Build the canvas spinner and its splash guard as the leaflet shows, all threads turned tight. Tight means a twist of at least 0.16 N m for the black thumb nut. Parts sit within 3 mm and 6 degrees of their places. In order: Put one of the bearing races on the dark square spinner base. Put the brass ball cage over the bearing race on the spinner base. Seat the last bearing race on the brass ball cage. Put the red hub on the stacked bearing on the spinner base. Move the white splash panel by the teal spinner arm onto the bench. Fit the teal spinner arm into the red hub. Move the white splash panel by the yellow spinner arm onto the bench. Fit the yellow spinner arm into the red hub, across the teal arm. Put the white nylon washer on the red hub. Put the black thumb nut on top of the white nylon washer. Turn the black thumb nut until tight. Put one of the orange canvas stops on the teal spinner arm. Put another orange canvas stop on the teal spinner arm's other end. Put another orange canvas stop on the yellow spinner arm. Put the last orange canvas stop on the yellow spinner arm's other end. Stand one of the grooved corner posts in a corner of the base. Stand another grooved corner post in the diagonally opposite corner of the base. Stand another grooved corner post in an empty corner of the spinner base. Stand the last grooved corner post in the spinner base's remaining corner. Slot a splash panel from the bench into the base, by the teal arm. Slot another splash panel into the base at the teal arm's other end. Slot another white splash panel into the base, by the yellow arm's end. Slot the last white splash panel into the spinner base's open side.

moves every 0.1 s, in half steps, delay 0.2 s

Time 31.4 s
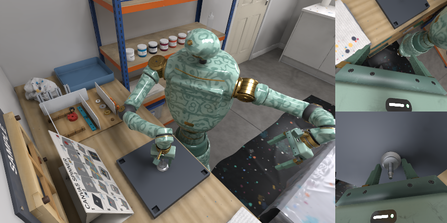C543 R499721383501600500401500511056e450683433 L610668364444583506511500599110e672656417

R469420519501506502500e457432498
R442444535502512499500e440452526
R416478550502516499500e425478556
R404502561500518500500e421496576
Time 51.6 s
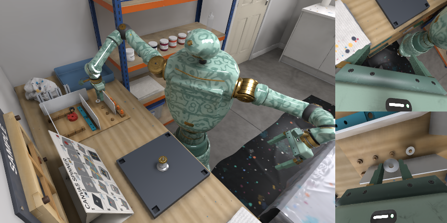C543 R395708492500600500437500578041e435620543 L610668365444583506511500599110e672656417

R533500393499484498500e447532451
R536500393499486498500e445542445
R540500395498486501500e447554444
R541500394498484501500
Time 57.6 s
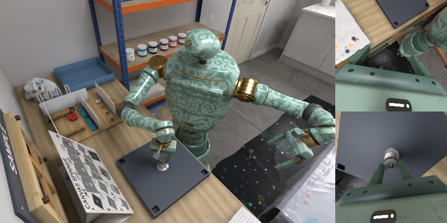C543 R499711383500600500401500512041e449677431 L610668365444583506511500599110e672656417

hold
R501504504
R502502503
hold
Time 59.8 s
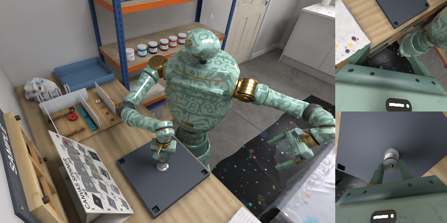C543 R499711382500600500401500512041e448677430 L610668365444583506511500599110e672656417

R495502503
hold
R495504503
R496504505
R496504508
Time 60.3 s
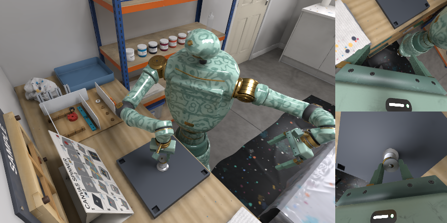C543 R498711383501600500401501511041e448677431 L610668364444583506511500599110e672656417

hold
R497502507
R499502503502500499500
R499504503500500500500
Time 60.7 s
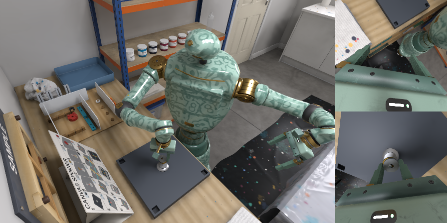C543 R498711383500600499401501512041e448677431 L611668364444583506511500599110e672656417

R500502500
R500498500
R502496499
R502498499
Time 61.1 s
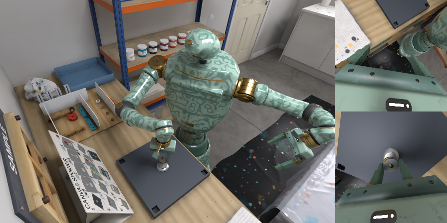C543 R498711383501600499401501512041e448677431 L610668365444583506511500599110e672656417

R500500500
R500502500
R500504500
hold
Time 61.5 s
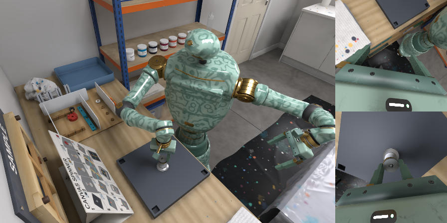C543 R498711382500600499401501512041e448676431 L610668365444583506511500599110e672656417

hold
R501504502
hold
R502504503
R505502504
R507502503
hold
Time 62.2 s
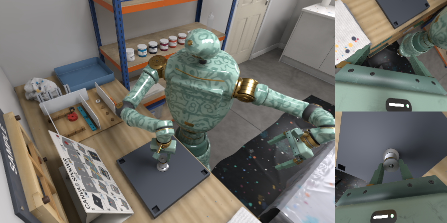C543 R499711383500600499401500512041e448676431 L610668365444583506511500599110e672656417

R506504501
R507504500
R509502499
R511502498
R507502500
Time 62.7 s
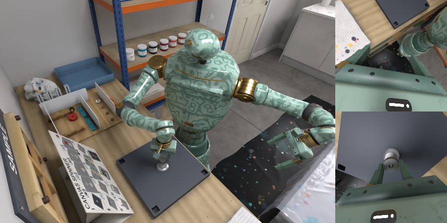C543 R499711383500600499401500512041e448676430 L610668365444583506511500599110e672656417

R504502502
R499502503500500500500
R499498503
R498496504
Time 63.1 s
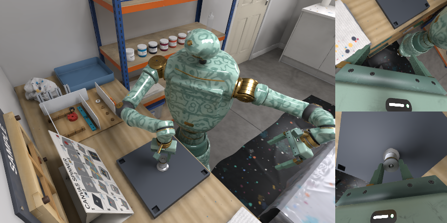C543 R499711382499600499401500512041e448676430 L610668365444583506511500599110e672656417

hold
R498498501
R498502501
R498504501
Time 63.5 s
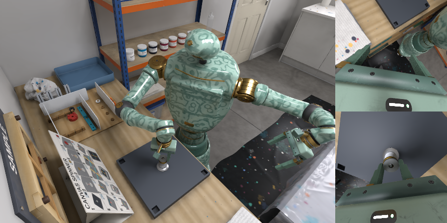C543 R499711383500600500401500512041e448675430 L610668365444583506511500599110e672656417

R498504501
hold
hold
R500504500
R495504493
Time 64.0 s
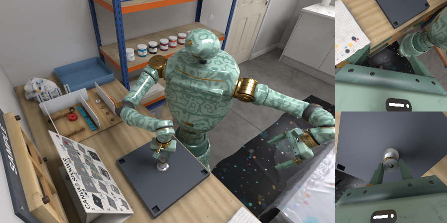C543 R499711383500600499401500512041e448676431 L610668365444583506511500599110e672656417

R493504493
R494504495
R493504497
R491502497
R489504498
